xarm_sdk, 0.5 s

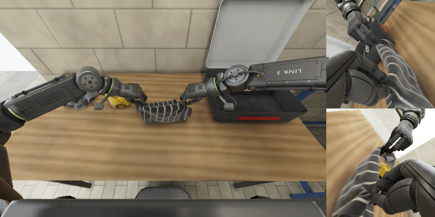R 456 -99 164, 19 20 -96, 6 97 22, 0, tips 14 38 102, 19 48 105, 5 45 104, -9 36 47, -18 35 43. L 456 96 163, 19 -20 -96, -7 97 -22, 0, tips 15 -37 103, 21 -48 106, 5 -44 104, -9 -36 47, -18 -35 43. Base. Head 0 52. Camera 128 0 549, 61 0 -79, 0 -100 0
right.set_servo_cartesian([455.9, -98.7, 164.0, 167.1, 10.1, 174.1])
right.set_gripper_position(0)
right.move_thumb(14.5, 38.1, 102.3)
right.move_index(19.5, 47.6, 105.2)
right.move_middle(4.6, 45.1, 103.6)
right.move_ring(-8.9, 35.8, 46.7)
right.move_little(-18.3, 34.8, 42.7)
left.set_servo_cartesian([455.8, 96.0, 163.0, -167.4, 9.9, -173.9])
left.set_gripper_position(0)
left.move_thumb(14.7, -36.6, 102.8)
left.move_index(20.6, -47.7, 105.8)
left.move_middle(4.6, -44.2, 103.8)
left.move_ring(-8.5, -35.9, 46.8)
left.move_little(-18.1, -34.8, 43.1)
base.move(0.0, 0.0, 0.0)
head.move(0.0, 52.0)

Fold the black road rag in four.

right.set_servo_cartesian([448.8, -98.8, 157.7, 167.9, 10.5, 174.2])
right.move_thumb(14.6, 52.3, 95.5)
right.move_index(17.8, 37.8, 101.4)
right.move_middle(4.3, 39.0, 100.0)
right.move_ring(-8.6, 35.7, 46.7)
right.move_little(-17.7, 34.0, 43.4)
left.set_servo_cartesian([448.8, 96.0, 157.1, -168.2, 10.3, -174.0])
left.set_gripper_position(2)
left.move_thumb(14.7, -51.8, 95.8)
left.move_index(17.5, -36.1, 101.4)
left.move_middle(4.9, -38.6, 100.8)
left.move_ring(-8.8, -35.8, 46.7)
left.move_little(-17.7, -34.7, 43.2)
